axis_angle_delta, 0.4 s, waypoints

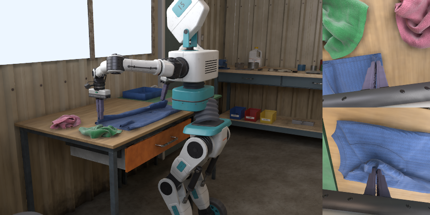R 347 -148 890, 29 0 -96, 0 100 0, 4. L 476 346 843, 0 0 -100, 100 0 0, 4. Base. Camera -779 1701 1303, 51 -83 -22, -85 -52 0

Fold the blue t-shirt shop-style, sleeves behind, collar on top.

right position: -1.9 0.0 -4.3; rotation: 0.13 0.99 -0.01 1.9; gripper: 0.6
left position: -0.2 0.1 -1.4; gripper: 0.6
